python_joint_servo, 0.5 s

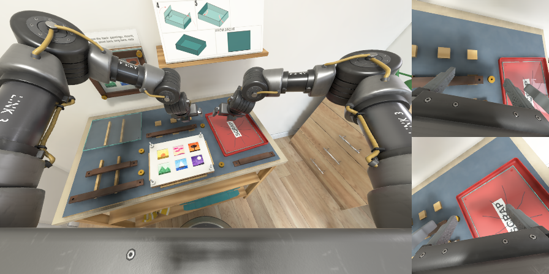R joints 95 20 -108 98 -56 -27 -16, 637 -99 107, 54 15 -83, 4 -99 -15, 109. L joints 106 11 -125 99 -48 -22 0, 630 82 107, 55 -11 -83, 4 -99 16, 109. Torso joints 707. Base. Head 0 53. Camera 125 1 595, 61 0 -79, 0 -100 0
right.servo_j([1.666, 0.350, -1.880, 1.713, -0.986, -0.470, -0.274])
right.gripper.move(0.109)
left.servo_j([1.842, 0.189, -2.177, 1.729, -0.832, -0.389, 0.008])
left.gripper.move(0.109)
torso.move(0.707)
base.move(0.000, 0.000, 0.000)
head.move(0.001, 0.918)

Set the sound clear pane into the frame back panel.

right.servo_j([1.667, 0.346, -1.879, 1.713, -0.989, -0.471, -0.270])
left.servo_j([1.843, 0.193, -2.178, 1.734, -0.831, -0.391, 0.007])
base.move(0.010, 0.001, 0.138)
